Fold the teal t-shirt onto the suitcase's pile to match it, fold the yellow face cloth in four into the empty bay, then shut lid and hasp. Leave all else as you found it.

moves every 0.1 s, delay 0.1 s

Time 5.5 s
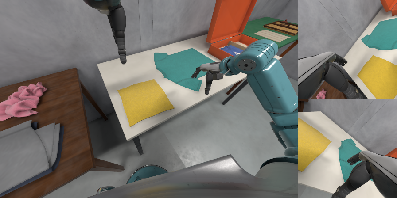C553 R564586338500600500477500597096t515488623i521606624m504606625e616577274 L481535322500600500523500403096t515512623i521394624m504394625e418499275 E487553

hold
E490496
E465485
E432471
E402458
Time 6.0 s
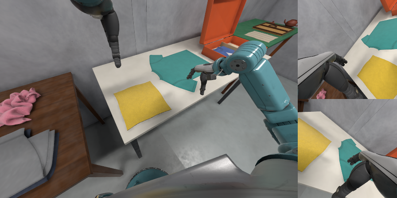C551 R556587343500600500469500595096t515488623i521606624m504606625e612578283 L474535319500600500531500405096t515512623i521394624m504394625e415500268 E482551

E385451
E385451
E404459
E437473
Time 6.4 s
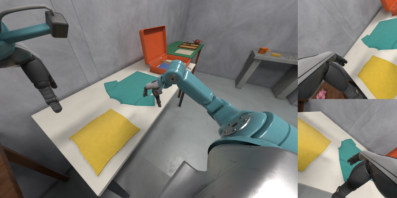C540 R498591353500600500429500571096t515488623i521606624m504606625e576582325 L436540295500600500571500429096t515512623i521394624m504394625e407504222 E455539

hold
hold
hold
hold
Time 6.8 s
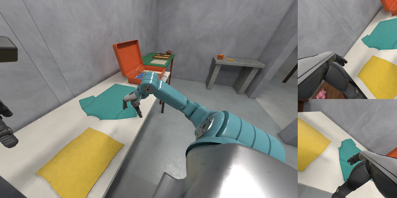C536 R478593350500600500419500558096t515488623i521606624m504606625e559584335 L427541283500600500581500442096t515512623i521394624m504394625e409505206 E446536

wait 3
B501498500
B502493501
B503487503
B505481504
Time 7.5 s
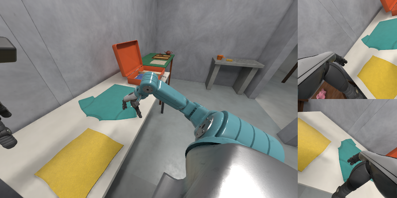C536 R478592350500600500419500558096t515488623i521606624m504606625e559584336 L427541283500600500581500442096t515512623i521394624m504394625e410506206 E446535

B507476505
B508470507
B510465508
B511460509
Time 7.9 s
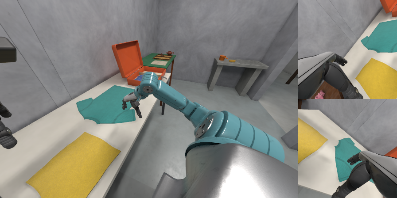C536 R478593350500600500419500558096t515488623i521606624m504606625e559584336 L427541283500600500581500442096t515512623i521394624m504394625e410505206 E446535

B512456509
B514451510
B515447511
B516444512
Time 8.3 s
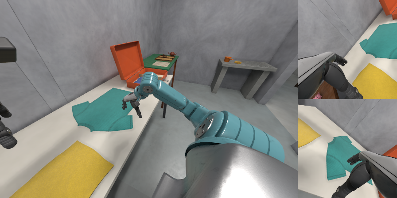C536 R478592350500600500419500558096t515488623i521606624m504606625e559584336 L427541283500600500581500442096t515512623i521394624m504394625e409506206 E446535

B517441513
B518437514
B518435514
B519433514
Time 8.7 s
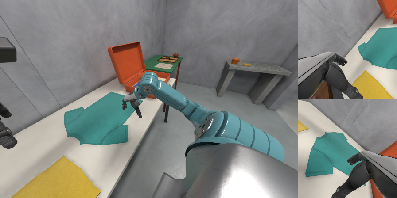C536 R478592350500600500419500558096t515488623i521606624m504606625e559584336 L427541283500600500581500442096t515512623i521394624m504394625e409506206 E446535

B520432515
B520431515
B520430515
B520430515
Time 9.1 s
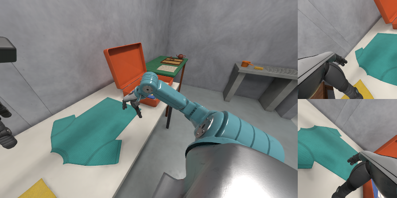C536 R478593350500600500419500558096t515488623i521606624m504606625e559584336 L427541283500600500581500442096t515512623i521394624m504394625e409505206 E446535

B520431515
B519432515
B519433514
B518435514
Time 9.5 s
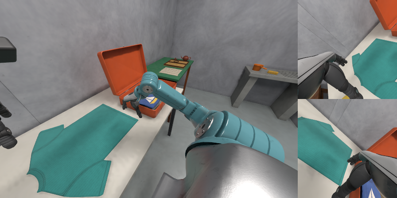C536 R478593350500600500419500558096t515488623i521606624m504606625e559584335 L427541283500600500581500442096t515512623i521394624m504394625e409505206 E446535

B518437513
B517440513
B516443512
B515447512
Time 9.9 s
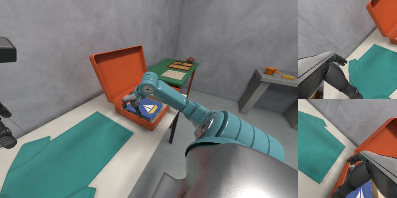C536 R478593350500600500419500558096t515488623i521606624m504606625e559584335 L427541283500600500581500442096t515512623i521394624m504394625e409505206 E446535

B514451511
B513455510
B511459508
B510464507
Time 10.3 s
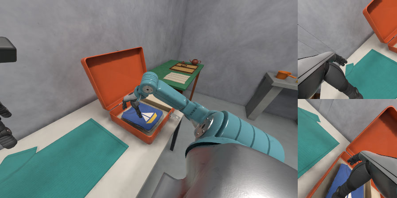C536 R478593350500600500419500558096t515488623i521606624m504606625e559584335 L427541283500600500581500442096t515512623i521394624m504394625e409505206 E446535

B508470507
B507475506
B505481504
B504486503
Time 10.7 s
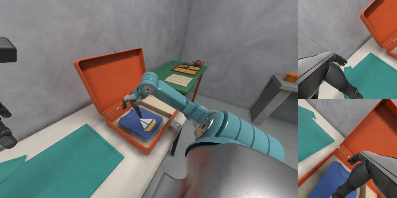C536 R478593350500600500419500558096t515488623i521606624m504606625e559584335 L427541283500600500581500442096t515512623i521394624m504394625e409505206 E446535

B502492502
hold
hold
hold
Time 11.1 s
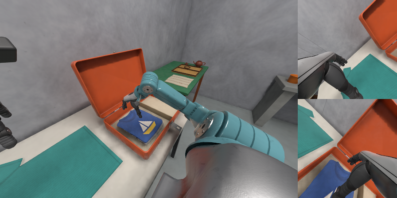C536 R478593350500600500419500558096t515488623i521606624m504606625e559584335 L427541283500600500581500442096t515512623i521394624m504394625e409505206 E446535

hold
hold
E511504
E536513
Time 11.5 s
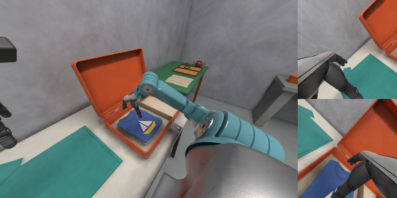C536 R478593350500600500419500558096t515488623i521606624m504606625e559584335 L427541283500600500581500442096t515512623i521394624m504394625e409505206 E446535

E570524
E602535
E624543
E634547
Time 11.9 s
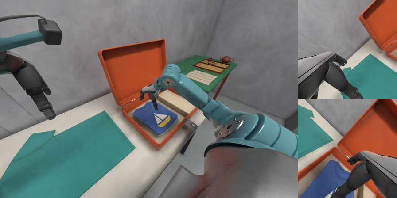C540 R508591353500600500435500576096t515488623i521606624m504606625e583582319 L442539300500600500565500424096t515512623i521394624m504394625e407504230 E460540

E629545
E609538
E577527
hold
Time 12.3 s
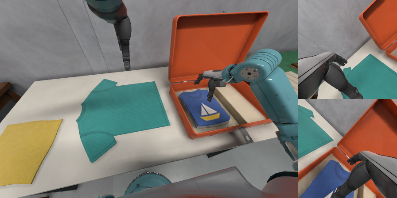C552 R573587332500600500486500599096t515488623i521606624m504606625e619578264 L489535323500600500514500401096t515512623i521394624m504394625e422500282 E492551

hold
hold
hold
hold
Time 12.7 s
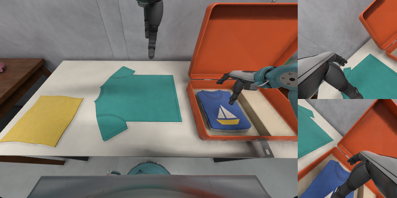C555 R587586321500600500500500600096t515488623i521606624m504606625e623577247 L503534324500600500500500400096t515512623i521394624m504394625e430499293 E500554

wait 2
R495500499500498500500t500501500i500499500m500499500 L497504498500502500500i500501500m500501500
R490500498500495500500t500502501i500498501m500498500 L495509496500505500500i500501500m500501500
R486500497500493500500t500507502i500496501m500497500 L492512495500507500500t500494502i500504501m500503500
R484500497500492500500t500502501i500498501m500497500 L492513494500508500500t500498501i500501501
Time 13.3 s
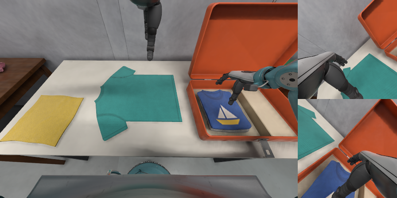C555 R585586321500600500496500600096t515490623i521604625m504605625e622577248 L501537323500600500495500400096t515512623i521396624m504395625e427501294 E500554

R482500496500491500500 L491515493500508500500t500497501i500503501m500501500
R481500496500490500500t500501500i500498500m500498500 L490517492500509500500m500502500
R480501496500489500500t500504501i500497501m500499500 L488518492499510500500t500496501i500504501
R480501495500489500500t500513503i500492502m500496501 L488519491499511500500t500498500i500502500m500503500
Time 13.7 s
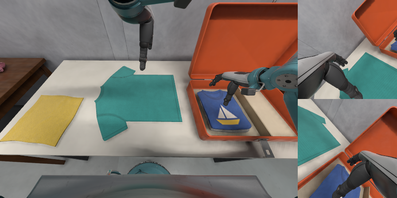C555 R578586319500600500484500599095t515492624i521602626m504602625e621577249 L498542320500600501484501401096t515508624i521399625m504397625e421504294 E500554

R479501495500488500500t500502500i500498500m500499500 L487521491500512500500t500497500i500502500m500501500
R478501495500487501500t500509501i500493501m500496500 L487522490500512500500t500489502i500507501m500504500
R477501495500487501500t500494498i500504498m500499499 L486523490500513500500t500499500i500501500m500501500
R477501495500486500500t500498499i500500499m500495500 L486523490500513500500t500490501i500506501m500505500
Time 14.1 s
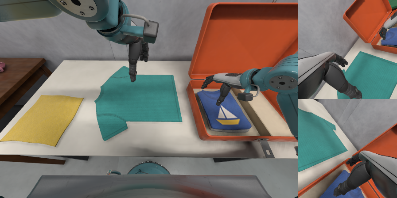C555 R569586317500600500467500594083t515500626i521596627m504600626e620578252 L493551316500600500468500405087t515503625i521403626m504399625e411511294 E500554

R478501495499486500500t500498499i500500499m500495500 L485524489499513500500t500504499i500498499m500502500e473517491
R478501495500486500500t500502499i500497499m500495500 L484525489499514500500t500498500i500501500m500503500
R479502495500485500500t500502500i500496500m500495500 L484526489500515500500t500485500i500510500m500507500
R479503495500484500500t500503500i500495500m500495500 L484526489500515500500t500500499i500502499m500505500
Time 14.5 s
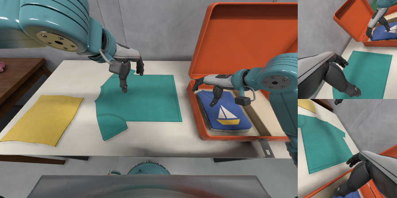C555 R560586315500600500448500586080t515499625i521595625m504594625e617580256 L486561312500600500449500414081t515500625i521405626m504403625e400519290 E500554

R480503495499485501500t500504500i500495500m500496500 L484527488500514500500t500502499i500501499
R481503495500485501500i500495500m500495500 L484527488499514500500t500498499i500502500m500504500
R482503495500484500500t500503500i500496500 L483527488499515500500t501480499i500513500m500509499
R484503495500484500500t500503500i500495500m500495500 L483526488500515500500t500499499i500503500m500504500
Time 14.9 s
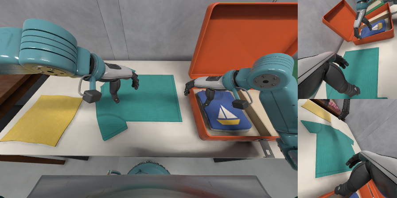C555 R551588313500600500430500572070t515503625i521589625m504589625e614581260 L479573307500600500432500427071t515495625i521410626m504409625e389529284 E500554

R485504496500485500500t500503500i500496500 L484526488500515500500t500499499i500502499m500503500
R486504496500485500500t500503500i500496500m500496500 L484526489500515500500t499507500i500497500e482511478
R487505496500486500500t500503500 L484526489500514500500
R488508496500487500500t500504500i500497500m500497500 L484525489500514500500t500501500i500501500m500502500
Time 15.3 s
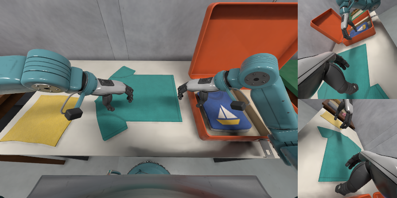C555 R544589311500600500416500554062t515506625i521583625m504584625e611582263 L472584302500600500417500444059t515489624i521416625m504414625e380535274 E500554

R489511496500487500500t500504500 L485525489499514500500
R491515496500488500500t500504500i500498500m500498500 L485524490500513500500t500498500m500502500
R491518497500488501500t500504500 L486523490500513500500t500496500i500502500
R492519497500489501500t500504500i500498500m500498500 L486522490500513500500t500487499i500507500m500504500
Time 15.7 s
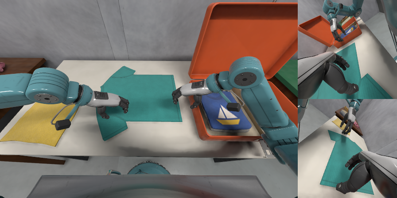C555 R540594309501600500407500537055t515510625i521581625m504581625e609584264 L466594297500600500408500461059t515490624i521416625m504416625e375540266 E500554

R493520497499489500500t500507499i500495499m500497499e493509496 L487522491500512501500t500499500i500501500m500501500
R494520497500490500500t501516498i500489499m500494499 L488520491500511501500t500489499i500508500m500505500
R494520498500491500500t500501500i500499500m500499500 L488519491500510500500t500503500i500501500m500503500
R495520498500491500500t500497501m500500501 L489517492500510500500t500501500i500502500m500502500
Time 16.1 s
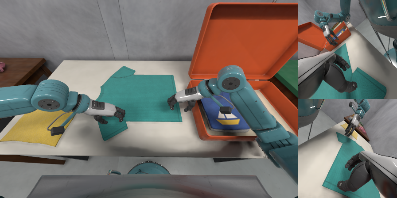C555 R536602308500600500402500521042t516519624i521575625m504577625e606587262 L460604293500600500402500479048t515483624i521421625m504419625e372542261 E500554

R496518498500492500500t499494501 L490516493500509500500m500501500
R497516498500493500500i500501500 L491514494500508500500t500501500i500501500m500502500
R498514499500494500500 L492512495499507500500t500496500i500503500m500501500
R498512499500495500500 L494510496500506500500t500499500i500501500m500501500
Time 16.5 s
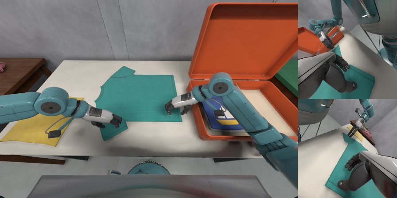C555 R535610307500600500400500509045t515517625i521577625m504577626e605589261 L456611290500600501400500492046t515484624i521423625m504422625e371544257 E500554

R499507499500497500500 L497506497
L499502499t500502500i500499500
Lt500501500
L500500500
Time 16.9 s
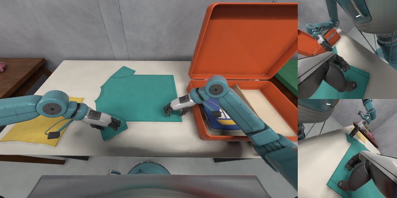C555 R534613307500600500400500504045t515517625i521577625m504577626e604590261 L454613289500600501400500497044t515483624i521424625m504423625e371545257 E500554

R500500500
R500502500 L500502499
R500504499 L500504499
R499506498 L499507499
R499508497 L499508498
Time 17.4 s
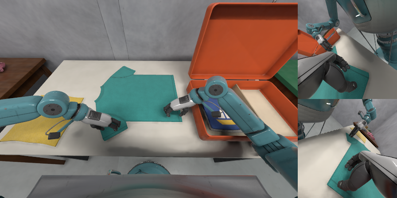C555 R534614307500600500400500504045t515517625i521577625m504577626e604590260 L454614289500600500400500497045t515483624i521424625m504423625e371545257 E500554

R499508497 L500508497
R500508497 L500507498
R499507498 L500507498
R499506498 L500506499
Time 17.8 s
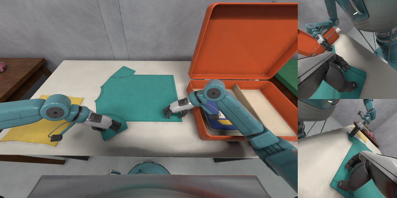C555 R534618305500600500400500504045t515517625i521577625m504577626e604591258 L454618288500600501400500497045t515483624i521424625m504423625e371546257 E500554

hold
Rt500501500 L499501500
hold
L500501500
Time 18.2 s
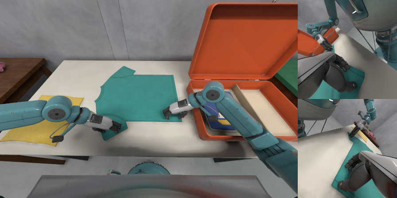C555 R534619305500600500400500504045t515516625i521577625m504577625e604591258 L454619288501600501400501497044t515483624i521424625m504423625e371547257 E500554

hold
Rt501503500i500498501m500498500 Lt500499500i500502500m500502500
Rt501509499i500496500 Lt500492500i500505500
R499502499t502519496i500489498m500494498 L501501500t501482497i500511498m500505499
R498502500t503529492i500482495m500489497 L502501500t503470491i500519495m500510497
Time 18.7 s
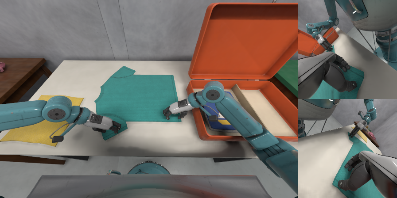C555 R534619305500600500400500504039t515521624i521574625m504575625e604591258 L454619288501600501400501497038t515479624i521426625m504425625e371547257 E500554

R498501500t503528491i500481495m500488497 Lt503469489i499521494m500513497
R498500500t501516495i500488497 L502500500t502483494i499513496
R498500500t500501501i500497500m500496500 Lt500499501i500503500m500504500
R498500500t499496503i500499501m500499502 L502500500t499504503i500502501m500500502
